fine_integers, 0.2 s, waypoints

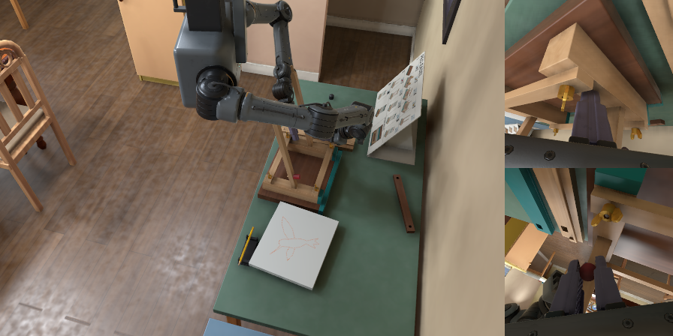R 425 27 150, -59 45 -67, -11 -87 -48, 18. L 313 62 96, 30 -55 -78, 87 49 0, 0. Base. Camera 264 -1306 1464, -7 65 -75, 100 8 -2
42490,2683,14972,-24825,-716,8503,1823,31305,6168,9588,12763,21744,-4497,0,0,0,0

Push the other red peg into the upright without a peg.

42509,2636,14955,-24830,-711,8510,46,31315,6147,8696,12822,21816,-4415,0,-2,-17,4
